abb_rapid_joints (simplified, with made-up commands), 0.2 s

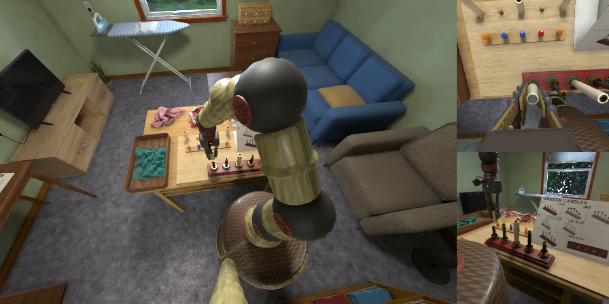R joints -6 -3 36 109 0 37 26, 463 46 183, 0 0 -100, -34 -94 0, 23. Torso joints 249. Camera 37 161 925, 46 -24 -85, -45 -89 0
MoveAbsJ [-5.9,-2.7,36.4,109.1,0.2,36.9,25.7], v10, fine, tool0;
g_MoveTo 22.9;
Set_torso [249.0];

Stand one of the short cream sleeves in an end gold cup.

MoveAbsJ [-6.7,-3.7,37.2,110.9,0.2,35.4,26.5], v80, fine, tool0;
g_MoveTo 13.0;
